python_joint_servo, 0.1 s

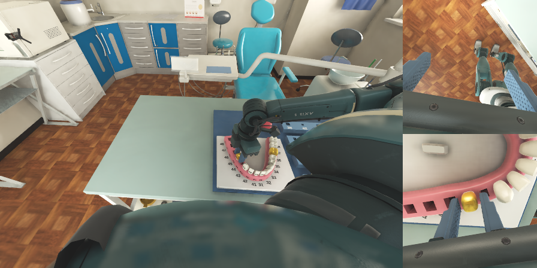R joints 63 83 -87 132 -109 74 -22, 298 -322 68, 1 0 -100, -96 29 -1, 30. L joints 157 56 -122 97 -53 112 -142, 361 321 471, 0 0 -100, 0 -100 0, 110. Torso joints 473. Base. Head -30 48. Camera 97 -39 539, 58 -33 -74, -50 -87 0
right.servo_j([1.100, 1.451, -1.524, 2.300, -1.905, 1.293, -0.385])
right.gripper.move(0.030)
left.servo_j([2.734, 0.975, -2.131, 1.688, -0.920, 1.950, -2.482])
left.gripper.move(0.110)
torso.move(0.473)
base.move(0.000, 0.000, 0.000)
head.move(-0.525, 0.839)

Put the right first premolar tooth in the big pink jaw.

right.servo_j([1.105, 1.454, -1.518, 2.304, -1.897, 1.300, -0.386])
right.gripper.move(0.036)
head.move(-0.522, 0.838)
